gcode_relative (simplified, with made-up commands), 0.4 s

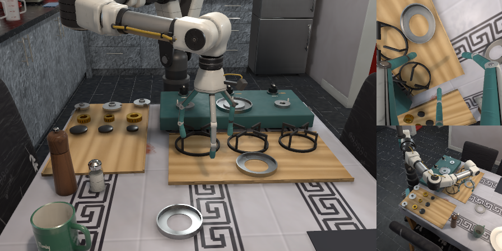R 516 -425 99, 0 1 -100, -25 -97 -1, 136, tips 0 -75 199, 65 37 200, -64 37 200. Base. Camera 1028 -1093 549, -59 68 -44, 75 66 1

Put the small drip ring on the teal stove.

G91 G1 X40.7 Y-97.2 Z-18.5 A-0.2 B-0.2 C-7.6 S136.2
